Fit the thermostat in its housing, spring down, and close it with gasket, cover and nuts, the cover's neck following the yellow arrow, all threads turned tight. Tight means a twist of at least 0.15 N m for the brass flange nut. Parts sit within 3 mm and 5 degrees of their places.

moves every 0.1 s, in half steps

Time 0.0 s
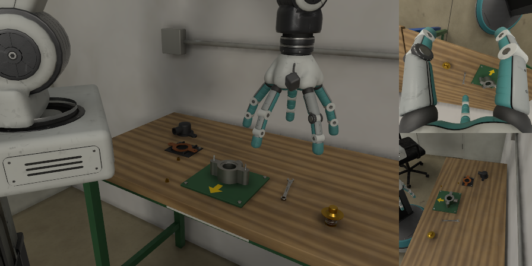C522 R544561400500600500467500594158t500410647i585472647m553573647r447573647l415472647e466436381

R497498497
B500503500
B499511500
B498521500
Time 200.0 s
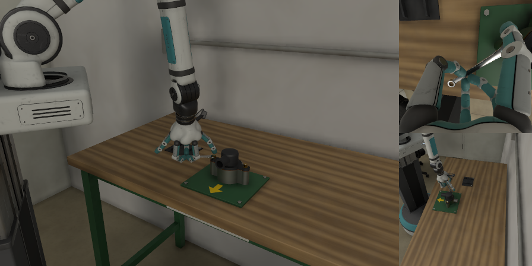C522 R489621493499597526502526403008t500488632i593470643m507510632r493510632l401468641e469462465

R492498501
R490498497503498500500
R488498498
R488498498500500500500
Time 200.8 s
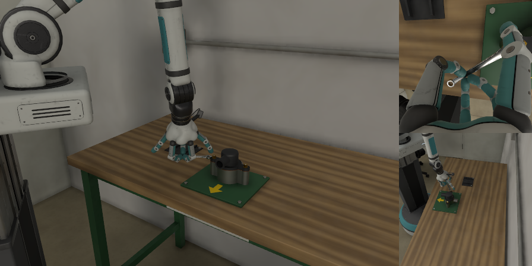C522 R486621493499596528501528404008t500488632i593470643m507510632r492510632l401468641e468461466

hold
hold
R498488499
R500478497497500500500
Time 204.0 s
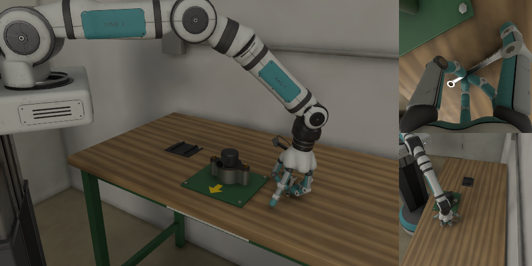C522 R568636463487599505591514461008t500488632i593470643m507510633r492510632l401468641e496511447

R498506499m499496497r499499500
R498502499
hold
R498500499
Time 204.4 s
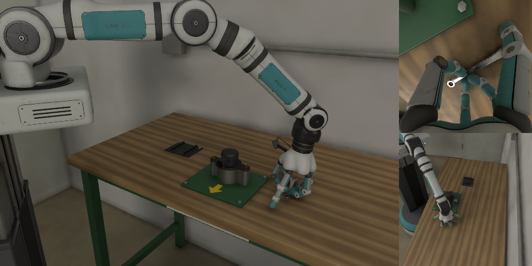C522 R568637463487599505591514461009t500488632i593470643m507510633r492510632l401468641e496512447

hold
hold
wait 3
R497496500
hold
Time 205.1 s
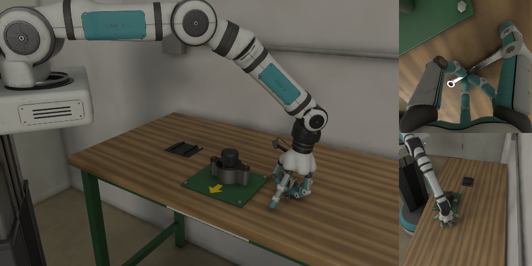C522 R568637463487599505591514461009t500488632i593470643m507510633r492510632l401468641e496513447

R497498500
hold
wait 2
Rt500507494i501499500m498494495r501498499l496499497
Rt500510492m496492493r503495497l497499498
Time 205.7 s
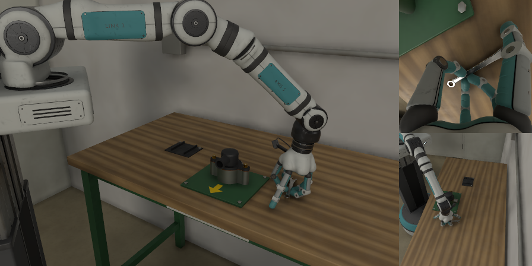C522 R568637463487599505591514461008t500488632i594470643m507510632r492510632l401468641e496513447

Ri498501501m496491493l498499498
Ri497501502l499500499
Rt500510491i497501502
Ri497501501l504501502
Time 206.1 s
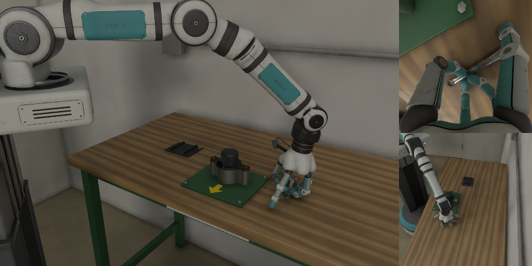C522 R568637463487599505591514461006t500488633i592470644m507509631r493509631l400468640e496513447

Ri498501501m497493494r502497499l505502503
hold
Rt500513488m496492493r503496498l504501502
Rt500518482m493487488r506491493
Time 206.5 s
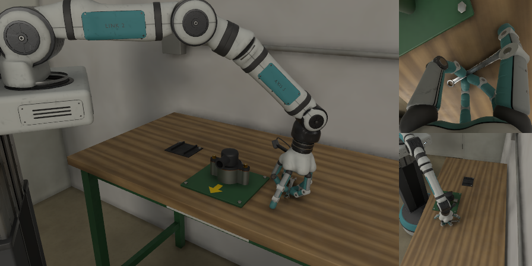C522 R568637463487599506591514461006t500488633i591470645m507509631r493509631l406469643e496513447

Rt500519480m492486487r507490492l503501501
Rt500520479r507489492l503501501
Ri499500500r507490493l503501501
hold
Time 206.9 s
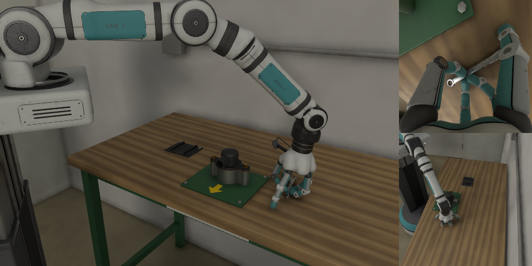C522 R568637463487599506591514461005t500489633i591470645m506508631r494508631l409470644e496513447

hold
Rt500525469m488482480r510485486
Rt500526467m488481479r511484485
Rt500526466m487481478
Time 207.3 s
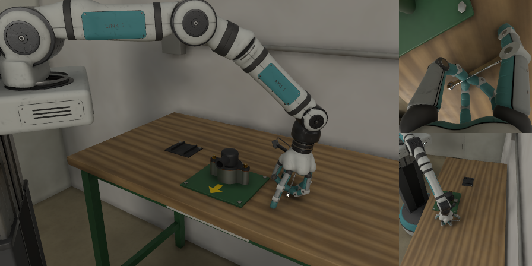C522 R568637463487599505591514461000t500494629i590470644m506507630r495507629l410471644e496513447

Rt499522475i499501501m487481480r511485486l501500501
hold
hold
hold
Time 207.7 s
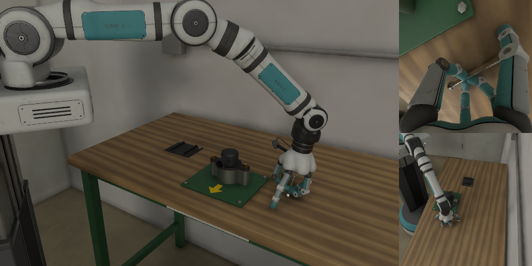C522 R568637463487599505591514461000t500494630i590471645m505507631r495507630l410471645e496513447

Rm487481478r512485484
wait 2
R496500499t500512488m493489490r507492493
Rt500500501i499500500m500499500r500499500l501500500
R494498501t500499500i500499500m500500501r499500500l500499500
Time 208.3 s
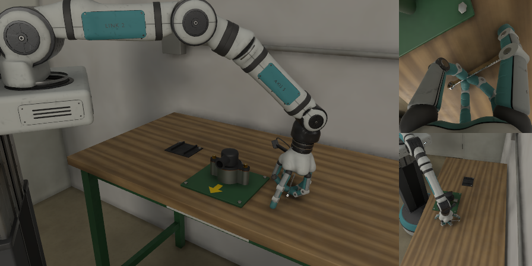C522 R567637463487599505591514461001t500493631i590471645m506507631r495507631l410471645e496512447

R490498502i500499500m500500499r500500499l499500500
R489498504t500500498m500500499r500500499l499500500
R490498502t500500498i499501500m500501499r500501499l501501500
R490498502t500496498i501500500m502503499r498504499l500500499
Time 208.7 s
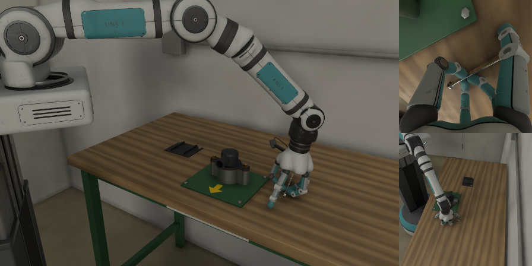C522 R566637464487599505591514461005t500491631i591470645m507508632r493508631l409471645e496511448

R487500503t500490500i508498496m504507500r496507500l490497494
R486500504t500486502i518494488m506509501r494510502l488496493
R487498503t500488502i518494487m506509501r494509502l483494489
R487498503l486495490
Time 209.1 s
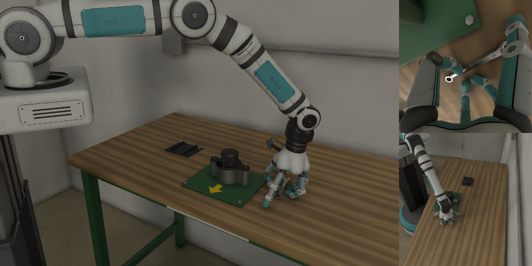C522 R563638465487599505591514461027t500477632i605466636m512516632r488517632l398467638e495508448

R489498504t500498501i507498494l490497492
R489498504i503499497m501502501
R489498504
R487496503l498499498
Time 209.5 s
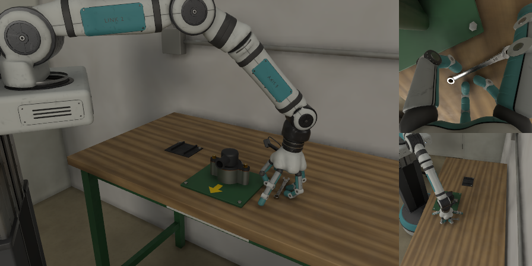C522 R561638466487599505591514461033t500475633i612464630m514520633r486520632l388464630e495507449

R490494502
R494486501
R498480499
R498474499
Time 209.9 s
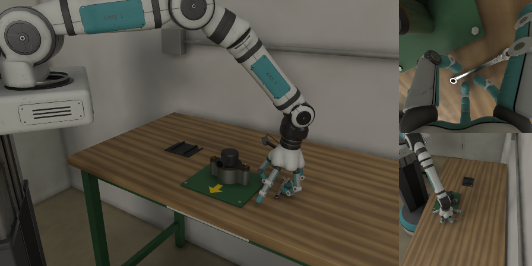C522 R560635466487599505591514461033t500475633i612464630m514520633r486520632l387463629e495504449

R498472499
R498476499
R497486497
R498492499
